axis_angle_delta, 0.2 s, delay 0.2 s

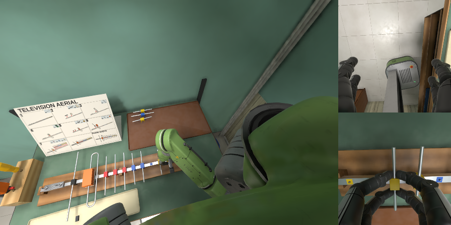R 273 -106 61, 1 0 -100, 21 98 0, 2, tips 19 -9 146, 18 9 146, -18 9 146, -18 -9 146. L 19 541 134, 0 0 -100, 96 -28 0, 126, tips 18 74 147, 18 -74 147, -18 -74 147, -18 74 147. Base. Head -25 55. Camera 95 -29 763, 52 -24 -82, -42 -91 0

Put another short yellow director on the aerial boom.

right position: 0.0 0.0 -0.1; rotation: -0.45 0.86 0.25 0.1; gripper: 1.8; thumb: 0.0 -1.0 0.0; index: 0.0 1.0 0.0; middle: 0.0 1.0 0.0; ring: 0.0 -0.9 0.0
left position: 0.0 0.0 0.0
base: 0.0 0.0 0.0
